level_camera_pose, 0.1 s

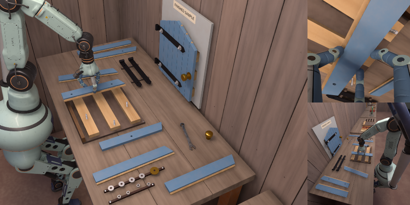R -299 968 1255, 1 100 -2, -44 2 90, 54, tips 0 -41 147, 26 19 145, -26 19 146. Base. Camera 1070, 1 65 76, 100 -2 0
R425742564501600498456502590054t500500500i500500500m500500500 B500500500

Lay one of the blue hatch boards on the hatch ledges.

R425743564501600498456502590039t500511498i497495498m503493498
